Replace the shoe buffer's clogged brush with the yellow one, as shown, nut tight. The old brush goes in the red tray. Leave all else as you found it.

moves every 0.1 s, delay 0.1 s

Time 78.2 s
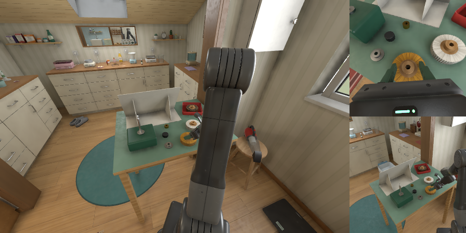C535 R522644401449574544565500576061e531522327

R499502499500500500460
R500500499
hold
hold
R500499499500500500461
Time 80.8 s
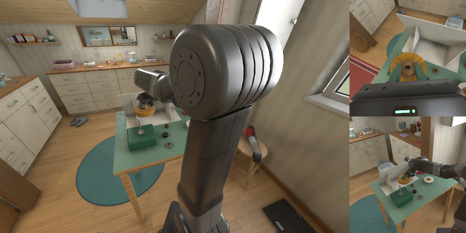C535 R452586400451574546568500574035e515512291

R477510499
R488516499
R496515499
R500508500
R501502500
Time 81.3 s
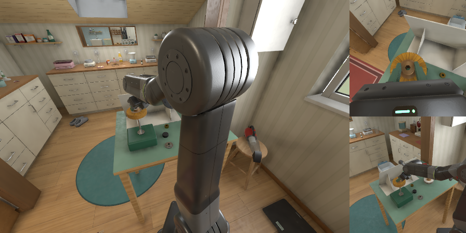C535 R447592400450574546567500574035e512513295

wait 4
R502499499
hold
hold
hold
R501504500500502500500
R501509500
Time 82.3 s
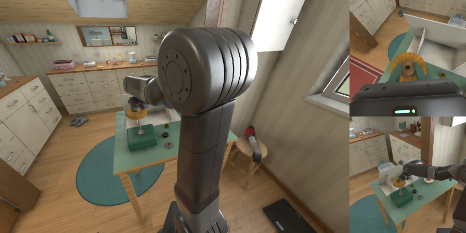C535 R447592400450574546568500574035e512513295

R501514499
R501516499
R501516499
R501517500
R501523499
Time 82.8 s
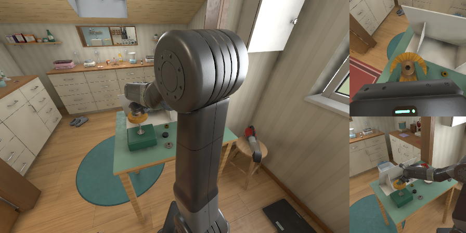C535 R447601400451574546569500573035e509514298

R501530499
R501535499
R501535500
R501531500500501500500
R501525499
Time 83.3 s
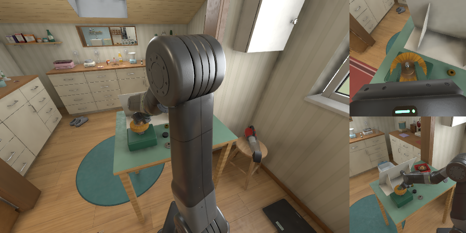C535 R447618400451574546569500573035e504516306

R501517499
R501511499500500500521
R501505499
R501502499
hold
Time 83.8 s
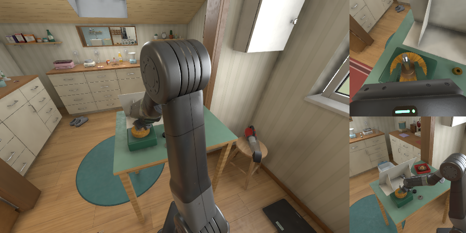C535 R447625400452574547569500572054e502517309

hold
hold
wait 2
R503493498
R505487496
R506480495
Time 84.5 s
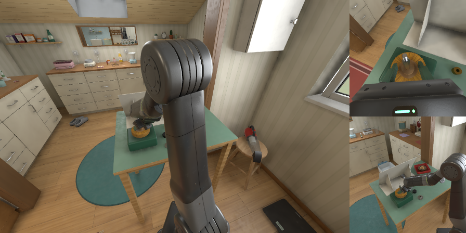C535 R448623399452574547569500572056e503516307

R505474496
R506462498
R509452500
R516449503
R522455508500501501500
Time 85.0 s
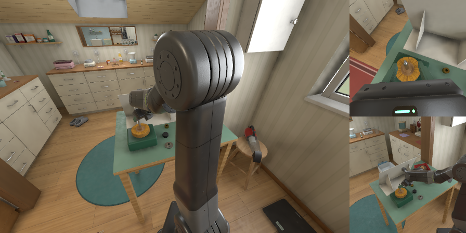C535 R454599399452574547570500572056e512513296

R530471516501502501500
R536490523501503501500
R538511527501503500500
R538525528501503500500
R536534527500503500500
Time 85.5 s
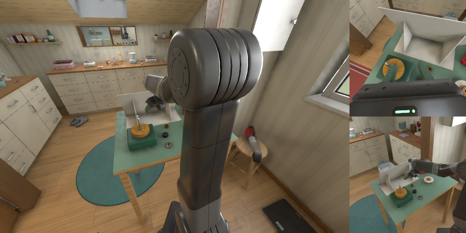C535 R471600411453573550573500569056e514514300

R533538526500503500500
R530541524501503501500
R528543523501503501500
R523545522
R516547521501502500500
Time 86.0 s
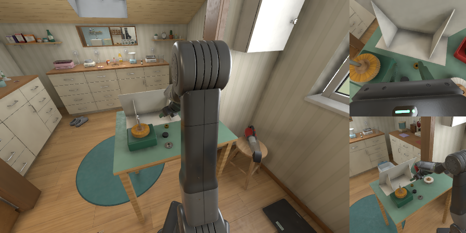C535 R486622424454572552576501565056e513520322

R509547518
R503543514
R499531509500501500500
R498519504
R499508500
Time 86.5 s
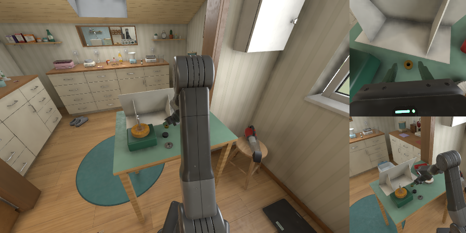C535 R487643431455572554577500564056e513528338

hold
R501499499
hold
hold
R499503501
R497508503
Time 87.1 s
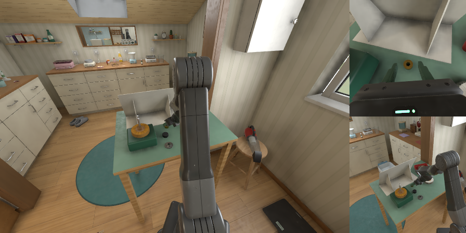C535 R487643432455572554577500564056e513529340

R495514506
R495516507
R496514506
R497508503500500500460
R498503500500500500460
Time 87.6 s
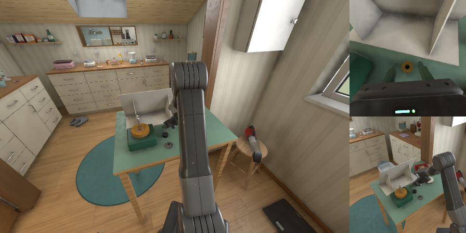C535 R485651435455572553577500564056e511534346

R500500499500500500460
R500500499
R500500499501500500460
R500499499501500500467
R501499499500500500500
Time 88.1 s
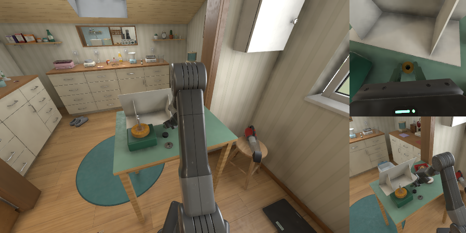C535 R485651435455571554577500564031e511534346

hold
hold
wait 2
R500492499
R500484498
R498469497500499500500
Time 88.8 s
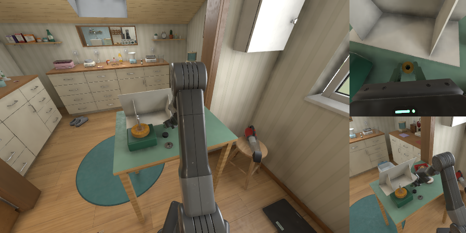C535 R485648435455572554577500564031e511532344

R496457495500498500500
R492449490500497500500
R486447485500496500500
R479449480501493500500
R475454476501491500500
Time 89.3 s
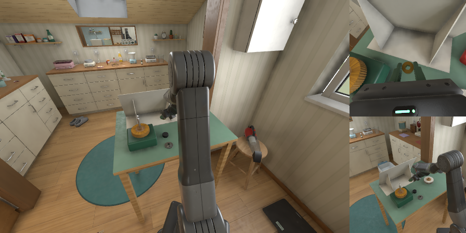C535 R478623429452572550572500569031e511522326

R471460471500490500500
R467464467500489500500
R465466465500488500500
R464468465500488501500
R465469465500488501500
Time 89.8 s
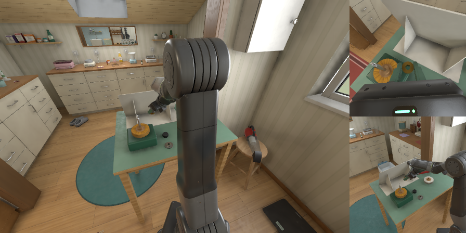C535 R461604412443572540557499582031e511516309

R467471467500488500500
R472480472499490500500
R479491479499493501500
R488503488500496501500
R495510494500498500500
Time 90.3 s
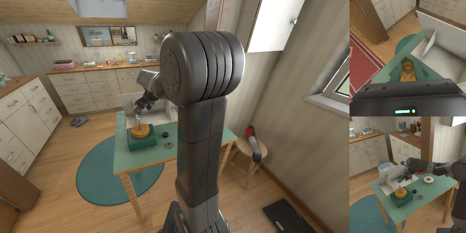C535 R448596400437572530543500590031e511514301

R499508498500499500500
hold
hold
hold
R501504499
R501509499500499500500
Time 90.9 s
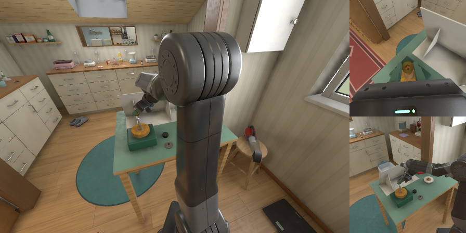C535 R447598399437572530543500590031e510514302

R501513499
R501514499
R501515499
R501516500
R501522499
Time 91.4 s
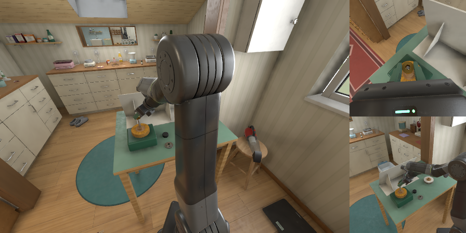C535 R447606399437572529542500591031e509515306

R501527499
R501526499
R501522499
R501515499
R501510499500500500522
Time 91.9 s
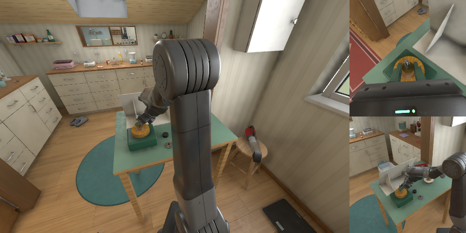C535 R447620399437572529542500591031e506517313

R501505499
hold
hold
hold
hold
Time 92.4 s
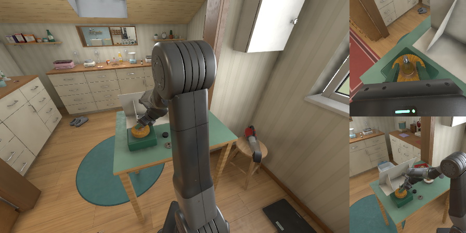C535 R447621399437572529542500591053e505518314

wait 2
R504494498
R508487497500500500509
R519480498500502500500
R530479501500504500500
R542489508500507500500
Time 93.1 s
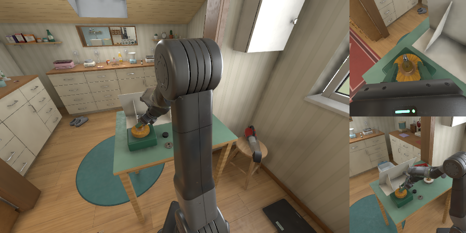C535 R453615399437572530544500590061e510516308

R550501517500510500500
R553510522500512500500
R552515522500512500500
R552516522501512500500
R552516523501512500500
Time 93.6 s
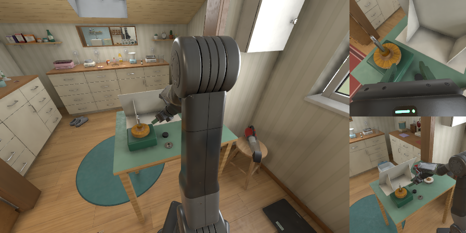C535 R479618409444572541560500580062e515516313

R552516522500512500500
R552516522500513499500
R553516522500513499500
R552516522500512500500
R552516522500512500500
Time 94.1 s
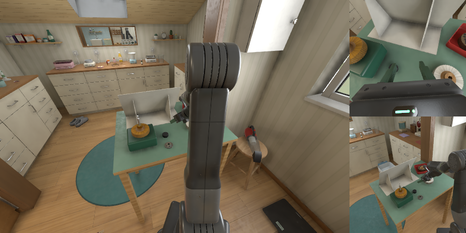C535 R510628422456572554578501563062e522521324

R552515522500512499500
R549514520500512499500
R543513518501510500500
R532509513501508500500
R520505507500505499500
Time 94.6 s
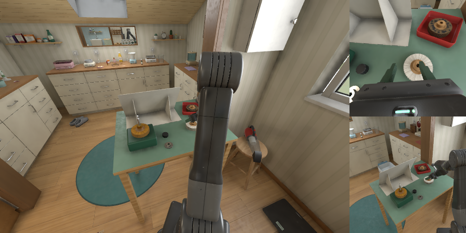C535 R532636432466572561588501548062e531526335

R508501502
R502501500500501500500
hold
hold
hold
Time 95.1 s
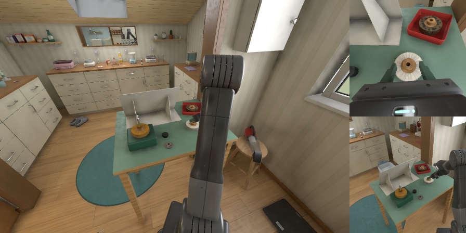C535 R536636434468572562589500545062e531527336

hold
R499499499
R498499499
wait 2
R500499499
hold
R500501500
R499506502
R498512505
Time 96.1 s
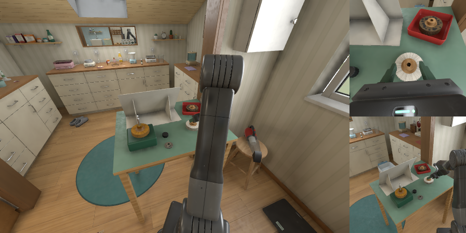C535 R535637434469572562589500545062e531527337

R497516508
R497515508
R497510505
R498505502501500500460
R499502500501500500460
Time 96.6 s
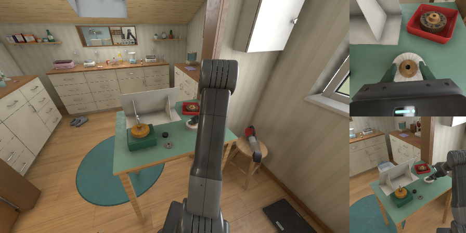C535 R534644438468572562589500545062e532531342

R500501500500500500460
hold
R500499499500500500460
R500499498500500500490
R500499499500500500490
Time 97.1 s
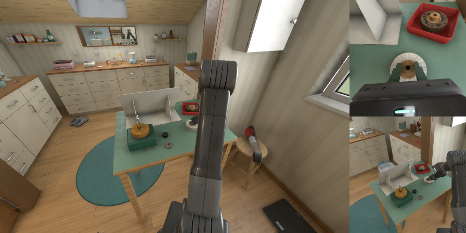C535 R533645438468572562589500545035e532532343

R500499499500500500490
hold
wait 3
R500492499
R499484499
R493472496500498500500
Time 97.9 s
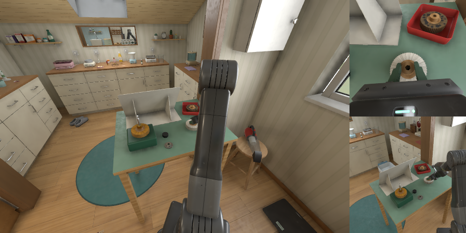C535 R533640438468572562589500545035e531530341

R484463492500497500500
R470462486501495500500
R459466482500492500500
R454470480500491500500
R454471479500490500500
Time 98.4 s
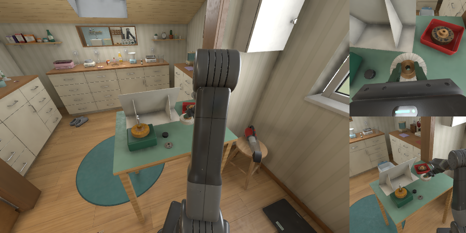C535 R514622430461572558583500556035e523521326

R454471479500490500500
R454471479500491500500
R453471479500491500500
R454471479500491501500
R454471479500490501500
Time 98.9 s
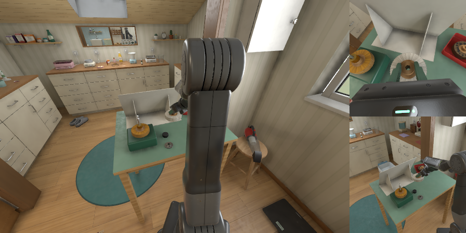C535 R492609420453572551573500568035e517516311

R454471478500490500500
R454471478500491500500
R455471479500491501500
R455471479500490501500
R455471479500491500500
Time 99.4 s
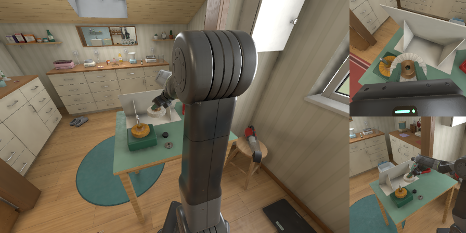C535 R467594408444572542560500580035e515513299

R456474479500491500500
R459479481500491501500
R467495485500493501500
R477510489500495500500
R488517494
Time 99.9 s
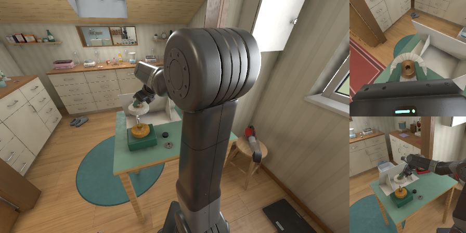C535 R448588400440572534549500587035e513513297

R496515498
R501508499
R502502499
hold
hold
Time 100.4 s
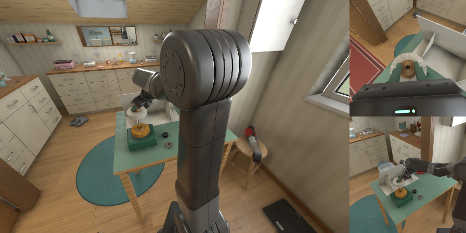C535 R447592399439572534548500587035e512513298

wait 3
R502500500
hold
hold
R501499499
hold
R501501499
R501505499
R500509499
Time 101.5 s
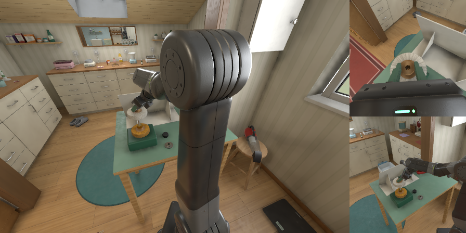C535 R447593399439572534548500587035e512513298

R500512500
R501514500500500501500
R501514499
R501515499
R501518499
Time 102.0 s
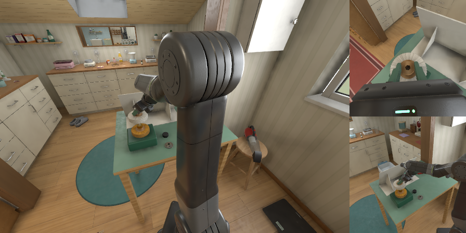C535 R447600399439572534548500587035e510514302

R501521499
R501519499
R501514499
R501510499
R501506499500500500521
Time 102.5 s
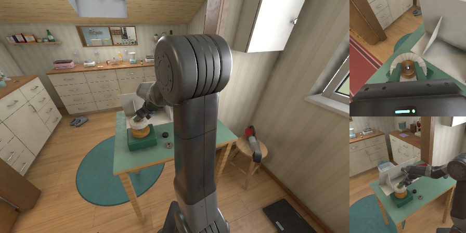C535 R447610399439572534548500588035e508515306

R501503499
hold
hold
hold
hold
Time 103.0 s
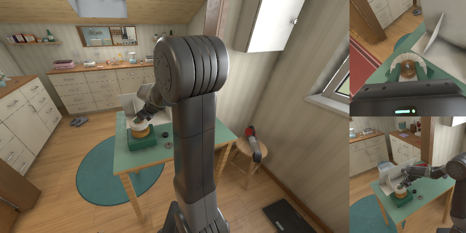C535 R447611399439572534548500587056e508515306

hold
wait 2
R503494498
R507488496
R514484493500501500500
R522485491
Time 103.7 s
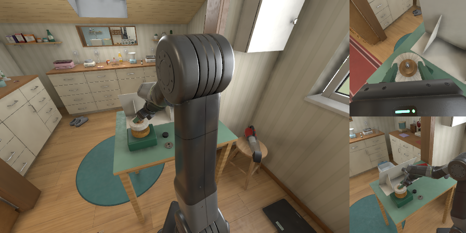C535 R451606397439572534549500587056e510514303

R532497489500503499500
R540513487500505499500
R543525487500507499500
R542531488499507499500
R541534489499507499500
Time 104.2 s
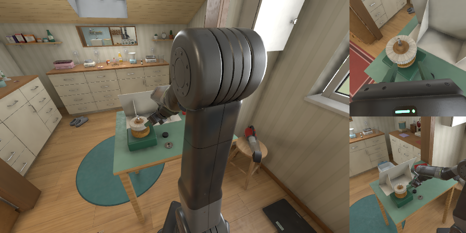C535 R470615392443572539557500582056e515513297

R541534490499507499500
R541534489499506499500
R539535490499506499500
R533536492499506499500
R524535496500505499500
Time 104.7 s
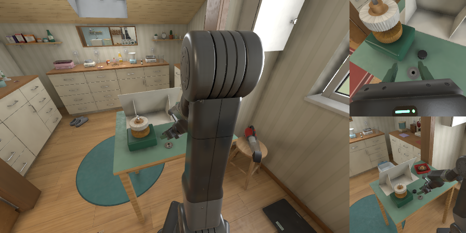C535 R492635387450574545567500574056e518514305

R513527499
R504517501
R500508501
hold
R500499499500501500500
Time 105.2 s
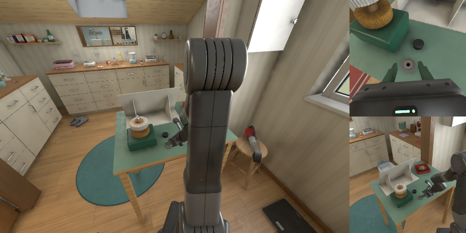C535 R494642387450574546568500574056e519517314

hold
hold
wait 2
R499499500
hold
hold
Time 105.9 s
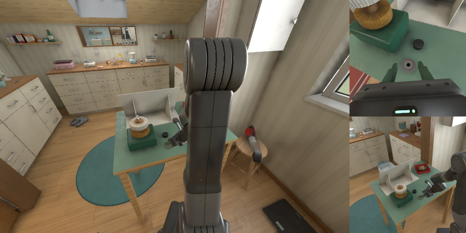C535 R493642387451574546568500573056e519517313

R500500500
hold
hold
R499504501
R497509503
R495515505
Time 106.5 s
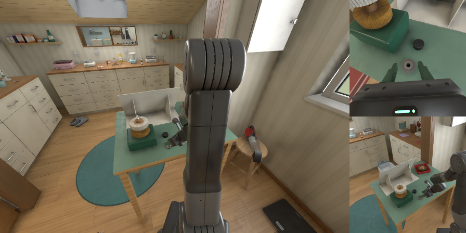C535 R493644388451574546568500573056e518517316

R494517506
R495514505
R497509503500500500460
R499504501500500500460
R500501500500499500460
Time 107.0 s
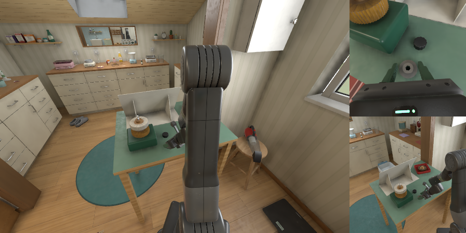C535 R490650391451574546568500573031e518521324

R500500499500500500460
hold
hold
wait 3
R500493499
R500485499
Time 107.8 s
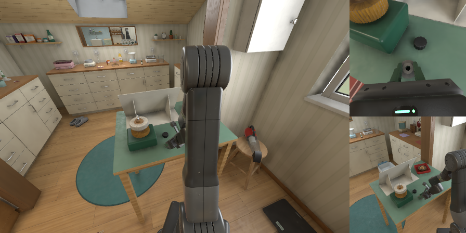C535 R490650390451574546568500573029e517520323

R499471500500499500500
R496459500
R492450501500499500500
R488447502500498500500
R482448503500497500500
